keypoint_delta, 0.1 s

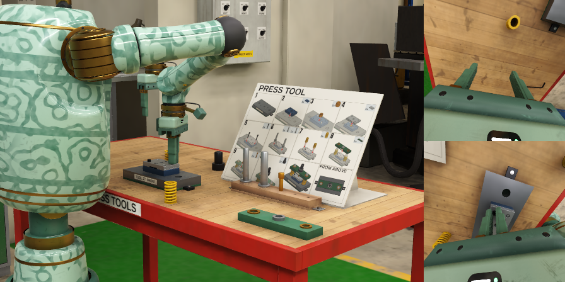R -106 371 1770, -1 100 -2, -29 -2 -96, 8. L -180 280 2082, -1 100 0, -73 -1 -69, 72. Base. Camera 439, 0 18 98, 100 0 0

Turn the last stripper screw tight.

R500499500503501512497501489 L500500500 B500500500
